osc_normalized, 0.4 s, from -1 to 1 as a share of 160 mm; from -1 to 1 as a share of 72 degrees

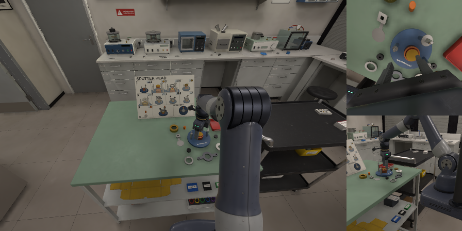R 570 31 82, 0 0 -100, 87 -49 0, 63. Base. Head 3 40. Camera 26 157 674, 76 3 -65, 4 -100 0

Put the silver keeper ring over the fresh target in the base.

[-0.481, 0.214, -0.084, 0.000, 0.000, 0.000, -0.14, 0.000, 0.000, 0.000, 0.000, 0.000]
